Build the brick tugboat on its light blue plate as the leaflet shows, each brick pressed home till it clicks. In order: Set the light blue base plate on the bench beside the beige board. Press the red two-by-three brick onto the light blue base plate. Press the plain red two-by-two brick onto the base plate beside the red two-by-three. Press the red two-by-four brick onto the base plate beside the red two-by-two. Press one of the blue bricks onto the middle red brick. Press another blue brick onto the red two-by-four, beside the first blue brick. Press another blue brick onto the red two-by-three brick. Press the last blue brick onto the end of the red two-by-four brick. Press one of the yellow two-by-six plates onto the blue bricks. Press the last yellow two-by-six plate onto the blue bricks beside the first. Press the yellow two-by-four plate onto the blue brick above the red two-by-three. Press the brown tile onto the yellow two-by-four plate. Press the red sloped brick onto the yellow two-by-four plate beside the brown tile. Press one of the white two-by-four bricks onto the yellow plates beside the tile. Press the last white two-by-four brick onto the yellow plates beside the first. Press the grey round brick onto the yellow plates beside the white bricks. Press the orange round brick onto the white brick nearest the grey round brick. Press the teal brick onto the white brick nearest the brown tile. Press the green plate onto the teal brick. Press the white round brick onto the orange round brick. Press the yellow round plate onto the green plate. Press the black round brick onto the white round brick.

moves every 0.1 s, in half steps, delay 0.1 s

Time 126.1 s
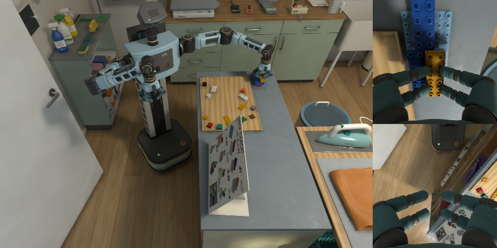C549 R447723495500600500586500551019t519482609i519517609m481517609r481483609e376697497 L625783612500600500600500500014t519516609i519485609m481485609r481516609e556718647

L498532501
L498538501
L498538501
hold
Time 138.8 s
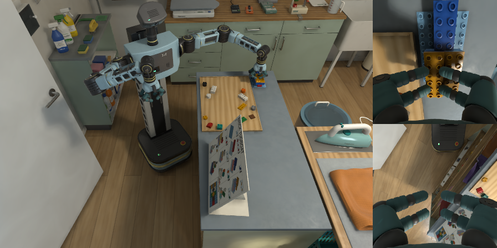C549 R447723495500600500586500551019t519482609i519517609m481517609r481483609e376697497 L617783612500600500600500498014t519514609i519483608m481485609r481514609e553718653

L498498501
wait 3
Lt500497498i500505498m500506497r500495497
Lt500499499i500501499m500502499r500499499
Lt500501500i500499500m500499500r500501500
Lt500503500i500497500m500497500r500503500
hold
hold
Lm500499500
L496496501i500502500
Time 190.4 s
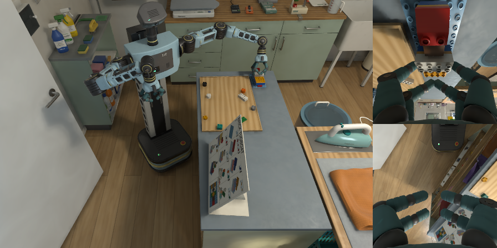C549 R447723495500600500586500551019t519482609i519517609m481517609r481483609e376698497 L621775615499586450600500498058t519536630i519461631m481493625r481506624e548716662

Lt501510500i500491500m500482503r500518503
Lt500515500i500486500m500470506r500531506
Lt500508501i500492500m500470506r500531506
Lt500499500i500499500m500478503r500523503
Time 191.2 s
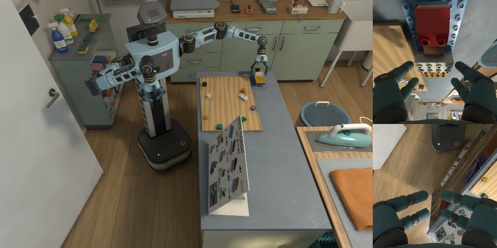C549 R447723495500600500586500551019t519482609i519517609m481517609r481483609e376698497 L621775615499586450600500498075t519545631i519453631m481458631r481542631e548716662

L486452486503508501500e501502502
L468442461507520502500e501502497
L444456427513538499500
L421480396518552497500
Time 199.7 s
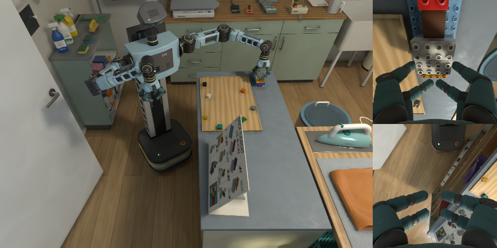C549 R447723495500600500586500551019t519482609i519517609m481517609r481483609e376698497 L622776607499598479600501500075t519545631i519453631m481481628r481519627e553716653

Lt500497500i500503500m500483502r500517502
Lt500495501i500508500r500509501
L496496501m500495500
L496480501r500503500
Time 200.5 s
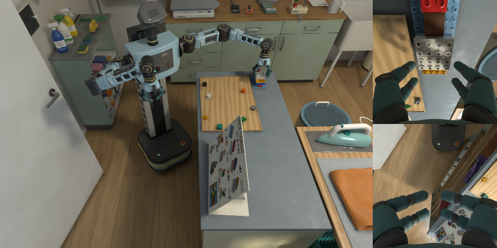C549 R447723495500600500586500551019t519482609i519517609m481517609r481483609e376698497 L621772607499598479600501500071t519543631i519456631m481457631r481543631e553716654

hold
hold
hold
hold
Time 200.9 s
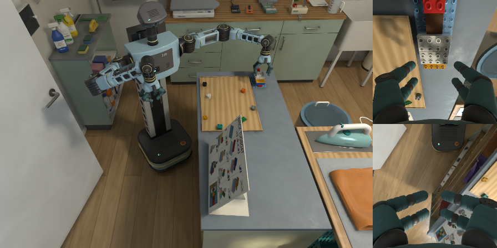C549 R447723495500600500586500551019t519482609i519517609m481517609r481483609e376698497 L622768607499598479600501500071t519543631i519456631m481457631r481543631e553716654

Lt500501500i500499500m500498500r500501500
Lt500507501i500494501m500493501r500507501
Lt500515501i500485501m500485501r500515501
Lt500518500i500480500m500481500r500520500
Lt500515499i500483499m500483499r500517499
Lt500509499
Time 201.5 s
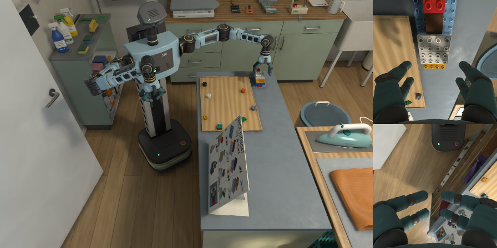C549 R447723495500600500586500551019t519482609i519517609m481517609r481483609e376698497 L622768607499598479600501500102t519560632i519441632m481442632r481559632e553716653

hold
hold
hold
L492492484501502497500t500488499i500513500m500513500r500487500
L484486463503506497500t500488499
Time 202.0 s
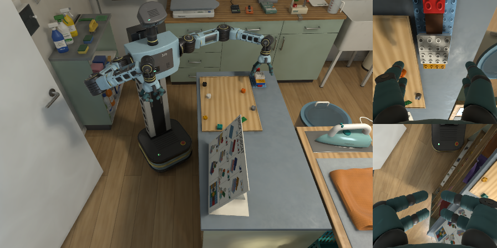C549 R447723495500600500586500551019t519482609i519517609m481517609r481483609e376698497 L621768607499598479600501500112t519566631i519434631m481434631r481566631e553716653

L472492427506512498500t500489499i500512500m500512500r500488500
L461502393508520499500t500489500i500511500m500511500r500489500
L451514362513526499500t500487495i500512497m500512497r500488497
L444522344514528499500t500487491i500512493m500512493r500488493
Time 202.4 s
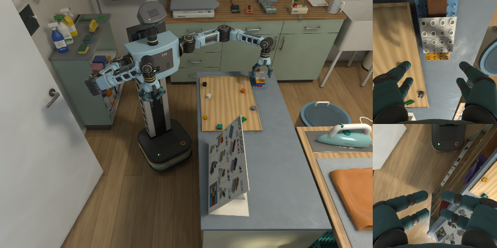C549 R447723495500600500586500551019t519482609i519517609m481517609r481483609e376698497 L617767595499598482600499492084t519550631i519449631m481449631r481550631e556717648

L440526334514530497500t500483484i500513487m500514487r500487487
L439526331514530497500t500485485i500516483m500516483r500484483
L437526331514532497500t499488488i500514486m500513486r500487486
L439526333513532495500t500492492i500510489m500510489r500490489e512510360
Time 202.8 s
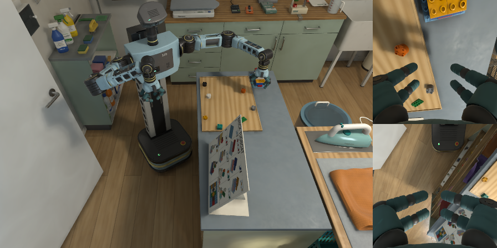C549 R447723495500600500586500551019t519482609i519517609m481517609r481483609e376698497 L609771572498599490598500478051t519531617i519464621m481465621r481536621e560719635

L442528344513530495500t500498497i500507493m500507493r500493493e500510361
L449528363510526494500t500498498i500502497m500502497r500498497
L460532397507518495500i500502498m500503498r500497498
L473534435505512496500t500497498i500502499
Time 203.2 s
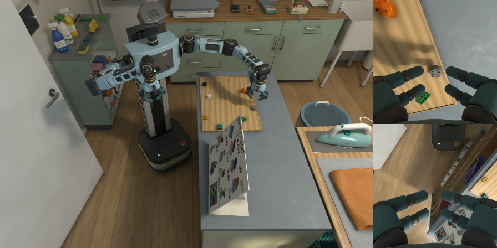C549 R447723495500600500586500551019t519482609i519517609m481517609r481483609e376698497 L599777544499600499592500461033t519525609i519475610m481475610r481525610e560722609

L485526467t500499500i500501500m500501500r500499500
Li500501500m500501500r500499500
hold
hold
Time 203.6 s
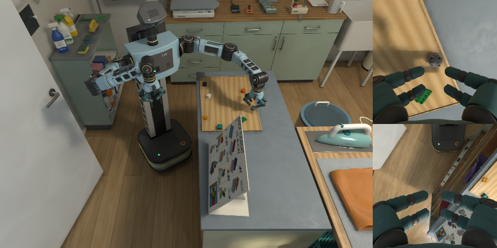C549 R447723495500600500586500551019t519482609i519517609m481517609r481483609e376698497 L597780538500600501590500457031t519523609i519476609m481476609r481524609e559723605

hold
L498510501
L498522501
L498536501498502501500
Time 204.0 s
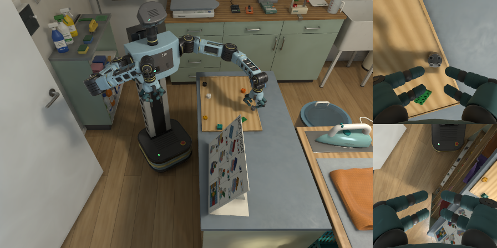C549 R447723495500600500586500551019t519482609i519517609m481517609r481483609e376698497 L597782538500600500590500457031t519523609i519476609m481477609r481524609e559723605

L499544503
L499542503
L498534501
L496522501
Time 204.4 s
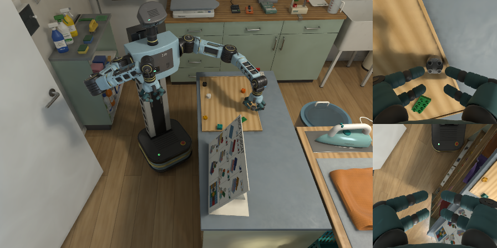C549 R447723495500600500586500551019t519482609i519517609m481517609r481483609e376698497 L597789538500600500590500456031t518523609i519476609m481477609r481524609e558726604

hold
hold
hold
hold
Lt500495500i500505500m500505500r500495500
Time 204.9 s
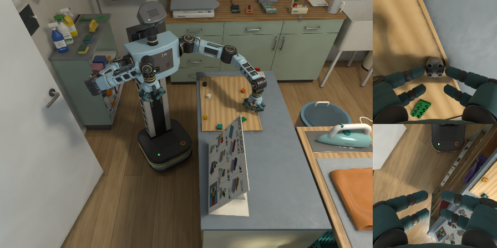C549 R447723495500600500586500551019t519482609i519517609m481517609r481483609e376698497 L597790538500600500590500456031t519523609i519476609m481477609r481524609e558727604

hold
Lt500495500i500505500m500505500r500495500
Lt500499500i500501500m500505500r500495500
Lt500501500i500499500m500505500r500495500
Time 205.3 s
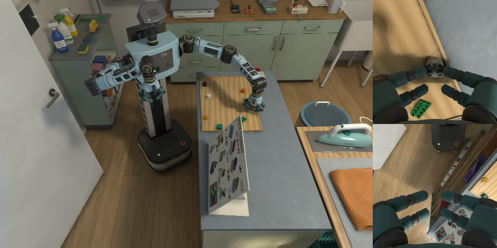C549 R447723495500600500586500551019t519482609i519517609m481517609r481483609e376698497 L597790538500600500590500456022t519519609i519480609m481481609r481519609e558727604

Li500499500m500505500r500495500
Lm500505500r500495500
Lm500505500r500495500
Lm500505500r500495500
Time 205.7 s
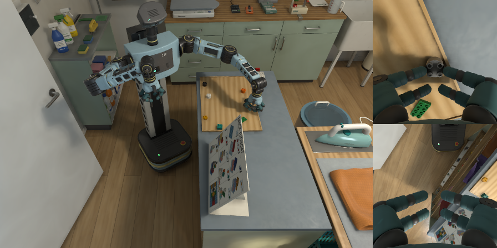C549 R447723495500600500586500551019t519482609i519517609m481517609r481483609e376698497 L597790538500600500590500456024t519520609i519480609m481488609r481512609e558727604

Lm500505500r500495500
Lm500505500r500495500
Lm500505500r500495500
Lt500499499i500502499m500501499r500499499
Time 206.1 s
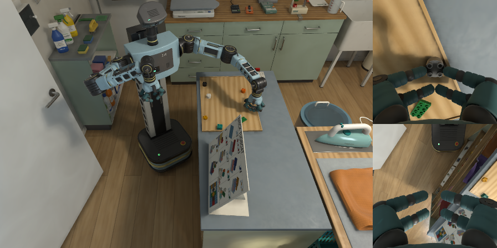C549 R447723495500600500586500551019t519482609i519517609m481517609r481483609e376698497 L597790538500600500590500456024t519520609i519480609m481493609r481507610e558727604

Lt500497498i500504497m500502497r500498497
L499488503i500505498r500498497
L500472506t500497499m500503497r500497497
L508452527500494500500i500504499m500503498r500497498
L521440559500488500500t500497499i500505498m500504498r500496498
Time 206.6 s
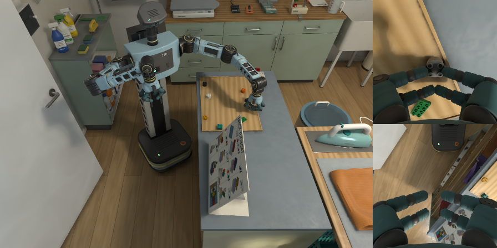C549 R447723495500600500586500551019t519482609i519517609m481517609r481483609e376698497 L597789538500600500590500456020t518518608i519482608m481494608r481507608e558726604

L535440596500480500500t500496498i500506497r500496497
L545446626500472500500m500505497r500495497
L553452647500468500500
L556454656500466500500
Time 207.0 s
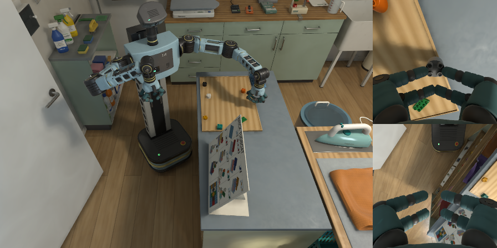C549 R447723495500600500586500551019t519482609i519517609m481517609r481483609e376698497 L602780550501600499594499465020t519518608i519482608m481494608r481506608e561723616

L558456660500466500500
L558456662501466502500
L556462654501468502500
L550468641501470502500
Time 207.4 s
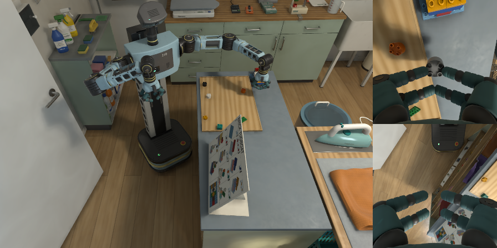C549 R447723495500600500586500551019t519482609i519517609m481517609r481483609e376698497 L612773575501600499599499483020t519518608i519482608m481494608r481506608e560719633

L540482615502476499500
L527498582502482499500
L515508550
hold
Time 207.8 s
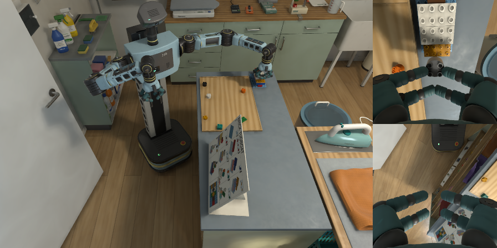C549 R447723495500600500586500551019t519482609i519517609m481517609r481483609e376698497 L620770596500600499600500499020t519518608i519482608m481494608r481506608e558718642

hold
hold
hold
hold
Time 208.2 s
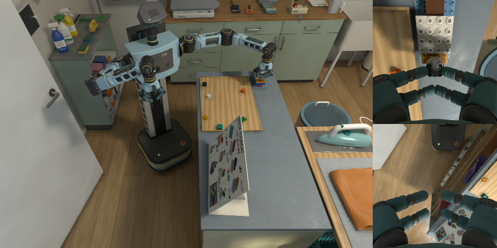C549 R447723495500600500586500551019t519482609i519517609m481517609r481483609e376698497 L621771598500600499600500500020t519518608i519482608m481494608r481506608e558718642

L498512501501498502500
L497526499
L496536500
L496536501
L497524503
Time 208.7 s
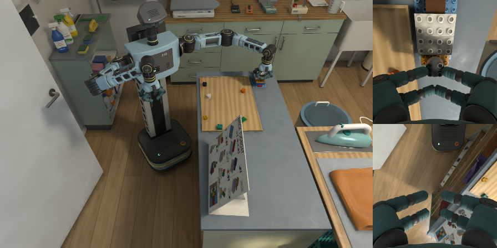C549 R447723495500600500586500551019t519482609i519517609m481517609r481483609e376698497 L621775598499600500600501501020t519518608i519482608m481494608r481506608e558719642

L498512505500500500500
L498506505
L497508503
L497512503
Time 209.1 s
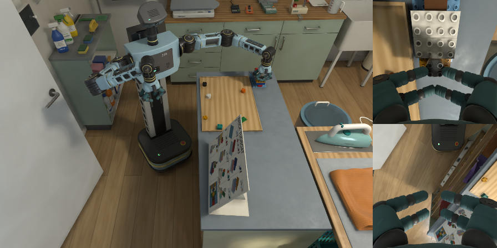C549 R447723495500600500586500551019t519482609i519517609m481517609r481483609e376698497 L621778598499600500600501501020t519518608i519482608m481494608r481506608e558719642

L496516501
L496518501
L498522501
L498520501
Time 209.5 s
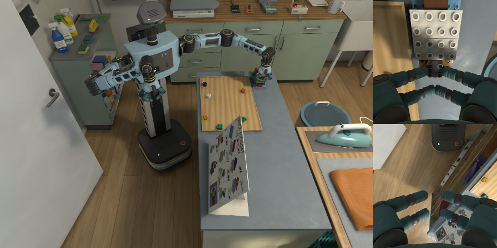C549 R446723495500600500586500551019t519482609i519517609m481517609r481483609e376698497 L621780599499600500600501501020t518518607i519482608m481494608r481506608e558719641

hold
L498510501
L498506501
L498502501
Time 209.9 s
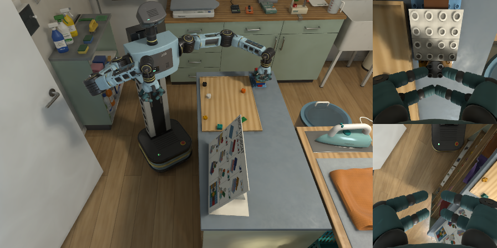C549 R446723495500600500586500551019t519482609i519517609m481517609r481483609e376698497 L621780599500600501600500501020t518518607i519482607m481494608r481506608e558719641

L498498501
hold
hold
hold
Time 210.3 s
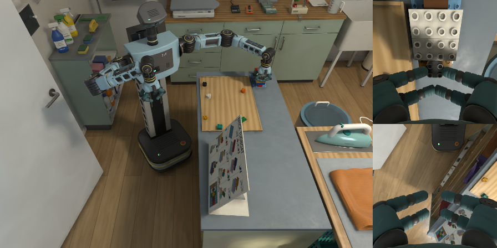C549 R447723495500600500586500551019t519482609i519517609m481517609r481483609e376698497 L621780599499600500600501501020t519518608i519482608m481494608r481506608e558719642

Lt500497499i500505498m500503498r500497498
Lt500499499i500502499m500501499r500499499
Lt500501500i500499500m500499500r500501500
Lt500503500i500496500m500497500r500503500
Lt500505501i500495501m500495500r500505500
Lt500508503i500492503m500485501r500515501
Li500495502m500485501r500514501
